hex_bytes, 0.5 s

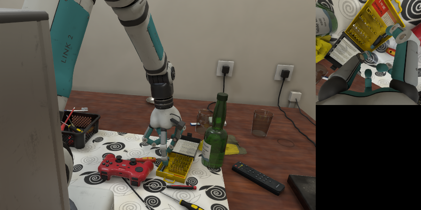R 58 427 676, 16 99 -6, -86 17 48, 20, tips 0 0 146, 70 -22 147, 16 22 108, -16 22 108, -26 -8 108. Camera 466, 2 38 93, 100 -5 0

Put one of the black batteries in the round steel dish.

8047E88AD81F82C7E7DE6800800800800800800800800800800800800800800800
